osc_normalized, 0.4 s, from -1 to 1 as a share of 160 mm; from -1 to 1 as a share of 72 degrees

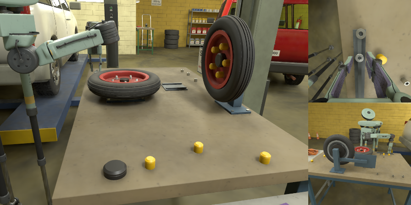R 343 470 41, 0 0 -100, 95 32 0, 36. Base. Camera 885 -872 357, -12 93 -35, 99 14 3

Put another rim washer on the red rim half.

[0.000, 0.001, -0.060, 0.000, 0.000, 0.000, 0.39, 0.000, 0.000, 0.000]
